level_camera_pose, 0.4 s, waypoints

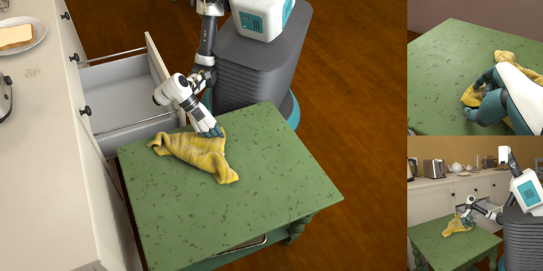R 51 826 651, 46 87 16, 40 -4 -91, 25, tips 15 19 124, 16 74 126, 7 44 74, -10 40 66, -21 39 60. Camera 1383, 0 80 60, 100 0 0
R513706413546587516540496409025t500500500i500500500m500500500r500500500l500500500

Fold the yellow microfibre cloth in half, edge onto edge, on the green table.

R513709413546587516540496409025t500499500r500500499
